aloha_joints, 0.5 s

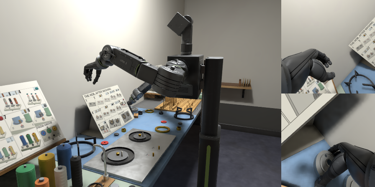R joints 74 50 -114 78 48 -20 54, 583 -307 12, 1 0 -100, 98 18 1, 81, tips 13 -11 103, 18 88 104, 4 88 105, -11 88 102, -23 85 87. L joints 99 103 -79 125 91 -51 11, 439 380 400, 34 -9 -94, -91 24 -35, 22, tips 13 -22 104, 20 -56 105, 5 -56 105, -8 -34 55, -18 -33 50. Torso joints 779. Base. Camera -147 1241 555, 35 -91 -21, -93 -36 0
[1.730, 1.796, -1.372, 2.187, 1.580, -0.888, 0.189, 0.27, 0.013, -0.022, 0.104, 0.020, -0.056, 0.105, 0.005, -0.056, 0.105, -0.008, -0.034, 0.055, -0.018, -0.033, 0.050, 1.291, 0.880, -1.996, 1.359, 0.829, -0.354, 0.937, 1.00, 0.013, -0.011, 0.103, 0.018, 0.088, 0.104, 0.004, 0.088, 0.105, -0.011, 0.088, 0.102, -0.023, 0.085, 0.087, 0.779, 0.000, 0.000, 0.000]

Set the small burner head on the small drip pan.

[1.730, 1.796, -1.372, 2.187, 1.580, -0.888, 0.189, 0.27, 0.013, -0.022, 0.104, 0.020, -0.056, 0.105, 0.005, -0.057, 0.105, -0.008, -0.034, 0.055, -0.018, -0.033, 0.050, 1.291, 0.880, -1.997, 1.359, 0.829, -0.354, 0.937, 0.93, 0.013, -0.004, 0.105, 0.018, 0.082, 0.106, 0.003, 0.084, 0.105, -0.010, 0.076, 0.102, -0.023, 0.079, 0.090, 0.779, 0.000, 0.000, 0.000]
